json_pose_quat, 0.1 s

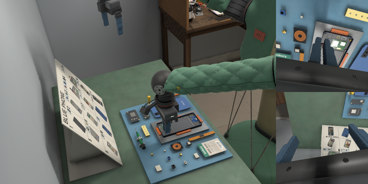R 781 -300 343, 0 0 -100, 0 100 0, 110. L 812 81 68, 0 0 -100, -27 -96 0, 7. Camera 1264 716 829, -39 -70 -60, -83 55 -10
{"right": {"position": [0.781, -0.300, 0.343], "rotation": [0.001, 0.000, -1.000, 0.000], "gripper": 0.110}, "left": {"position": [0.812, 0.081, 0.068], "rotation": [0.001, 0.991, -0.135, 0.001], "gripper": 0.007}}

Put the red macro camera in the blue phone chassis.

{"left": {"position": [0.796, 0.068, 0.061], "rotation": [0.001, 0.991, -0.134, 0.000], "gripper": 0.000}}
